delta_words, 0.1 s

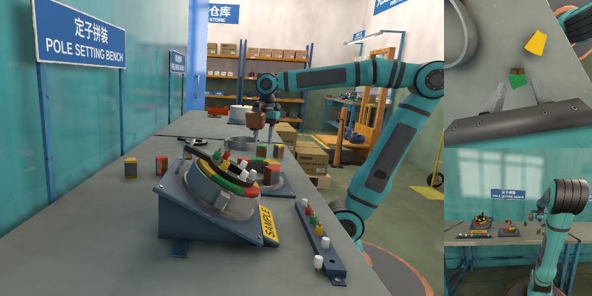R 180 241 1176, 0 100 0, 86 -1 -51, 51. Base. Camera 321, 1 23 97, 100 -6 0

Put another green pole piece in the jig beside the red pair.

R down 20 B500500500
